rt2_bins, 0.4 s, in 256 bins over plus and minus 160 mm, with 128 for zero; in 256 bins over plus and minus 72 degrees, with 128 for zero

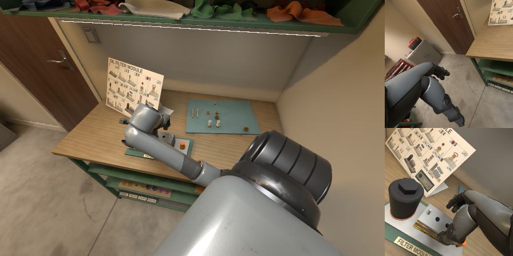R 493 -276 127, 3 3 -100, 52 -86 -1, 65, tips 17 6 124, 27 88 125, 6 87 125, -13 40 66. L 542 273 254, 0 0 -100, -100 0 0, 96, tips 17 13 122, 29 -106 123, 6 -107 125, -18 -107 121. Base. Head -48 48. Camera 103 -58 624, 45 -50 -74, -74 -67 0

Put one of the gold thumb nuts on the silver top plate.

0 96 81 139 128 129 121 80 128 128 128 128 128 128 128 128 128 128 128 128 128 128 128 128 128 128 0 128 128 128 128 128 128 128 128 128 128 128 128 128 128 128 128 128
